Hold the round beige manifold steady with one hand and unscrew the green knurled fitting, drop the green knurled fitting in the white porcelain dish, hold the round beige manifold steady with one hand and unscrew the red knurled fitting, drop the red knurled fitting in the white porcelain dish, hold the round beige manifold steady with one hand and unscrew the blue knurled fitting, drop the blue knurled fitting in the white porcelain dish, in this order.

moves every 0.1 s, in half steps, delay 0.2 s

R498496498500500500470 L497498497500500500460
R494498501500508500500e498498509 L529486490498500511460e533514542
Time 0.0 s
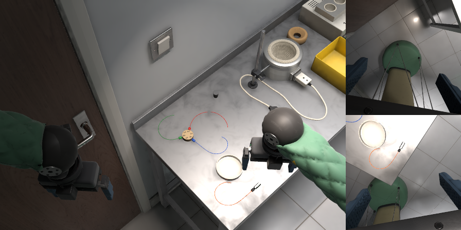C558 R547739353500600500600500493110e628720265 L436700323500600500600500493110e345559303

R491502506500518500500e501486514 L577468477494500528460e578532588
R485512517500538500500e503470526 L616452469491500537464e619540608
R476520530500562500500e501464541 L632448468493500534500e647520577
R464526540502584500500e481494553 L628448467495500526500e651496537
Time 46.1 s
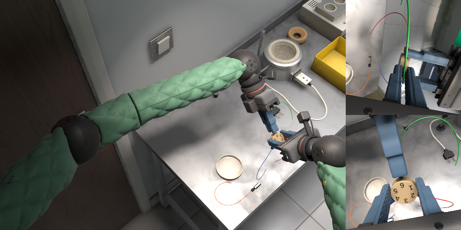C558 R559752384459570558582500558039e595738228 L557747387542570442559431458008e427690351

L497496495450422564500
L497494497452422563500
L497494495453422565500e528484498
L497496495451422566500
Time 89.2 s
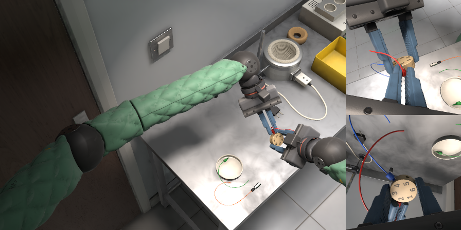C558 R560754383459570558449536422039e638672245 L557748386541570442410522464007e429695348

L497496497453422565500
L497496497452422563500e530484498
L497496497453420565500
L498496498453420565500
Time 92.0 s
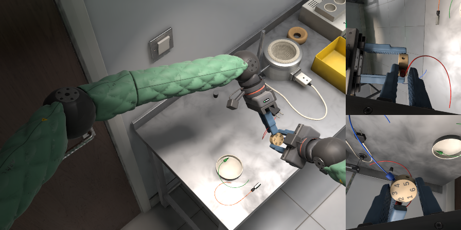C558 R560753383459570559449536422039e638672245 L557748386541570442483569571016e427674358

L497496497547580435500e531574463
L495500497547580433500
L497498497547580433500
L497496497547578435500
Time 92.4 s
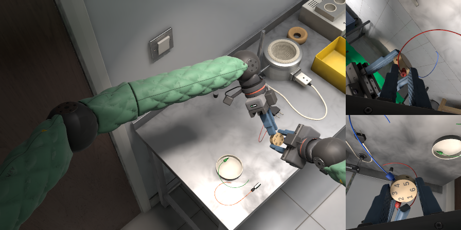C558 R560753383459570559449536422039e638672245 L557748386541570441553534577016e427685353

L497496497547578435500
L497496497548578437500e534504487
L498496498548578437500
L498494498547580435500
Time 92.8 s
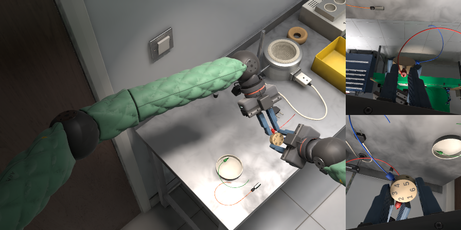C558 R560753383459570559449536422039e638672245 L557748386541570442590478537016e427689352

L497498497545578435500e534504487
L497496497547580433500
L497496497549580434500
L497498497549580434500
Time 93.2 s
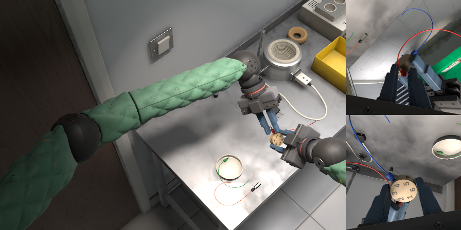C558 R560753383459570559449536422039e638672245 L557748386541570441572436473016e427690351

L498496498547580435500e537498490
L497496497547580435500
L498494498547578435500
L497496497547578435500
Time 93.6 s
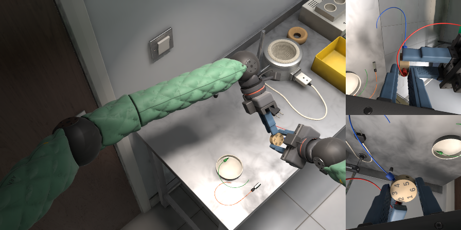C558 R560753383459570559449536422039e638672245 L557748386541570441507434425016e428692350

L497496497547580435500e535496491
L497496497548578437500
L498496498548578437500
L497498497547580435500
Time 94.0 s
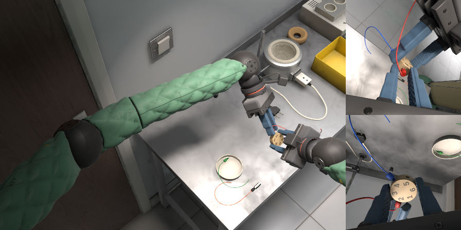C558 R560753383459570559449536422039e638672245 L557748386541570441439473425016e428694349

L497496497547580433500e533496491
L497496497547580433500
L496494499547578435500
L497496497538562449484
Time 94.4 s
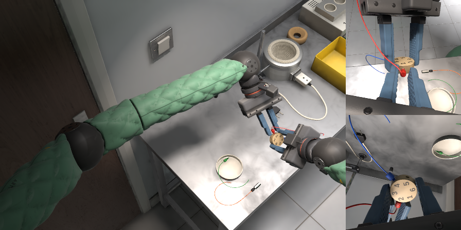C558 R560753383459570559449536422039e638672245 L557748386541570441409530472017e429695348

L497496497521532473500
hold
hold
L498496498489482515500
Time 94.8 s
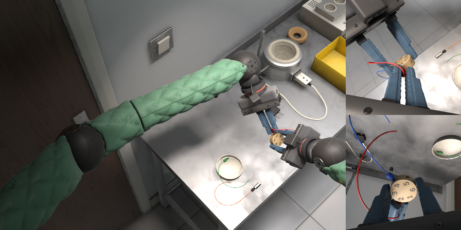C558 R560753383459570559449536422039e638672245 L557748386541570442415553505008e429696347

L498496498471452539500e529482500
L498496498459430558500
L495496497454422563500
L495496497455422565500
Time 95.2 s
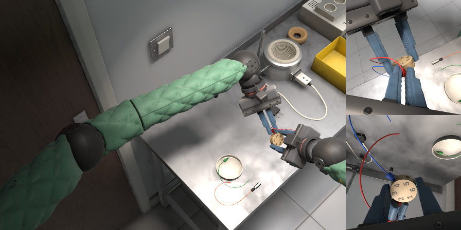C558 R560753383459570559449536422039e638672245 L557748386541570441409529471008e429695348

L497496497453422565500e531482500
L497496497455422565500
L497496497453420565500
L497496497453422565500
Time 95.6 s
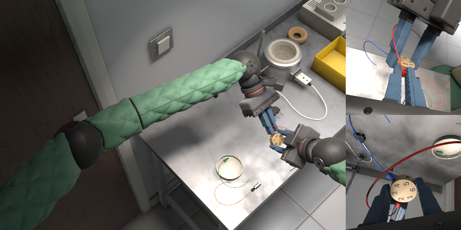C558 R560753383459570559449536422039e638672245 L557748386541570442440473425008e428694349

L497496497453422565500e533480499
L497496497453420565500
L495496497453420565500
L495496497451420568500
